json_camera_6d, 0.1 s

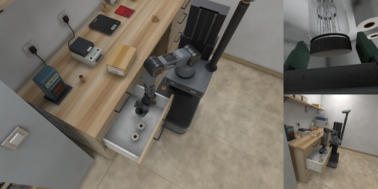R -17 130 1513, -43 66 61, 55 73 -41, 94. Camera 1964, 0 -49 -87
{"arm": {"position": [-0.017, 0.130, 1.513], "rotation": [0.721, -0.157, 0.675, 0.545, 0.730, -0.412], "gripper": 0.094}}

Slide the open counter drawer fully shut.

{"arm": {"position": [-0.015, 0.107, 1.468], "rotation": [0.716, -0.154, 0.681, 0.545, 0.732, -0.408], "gripper": 0.088}}
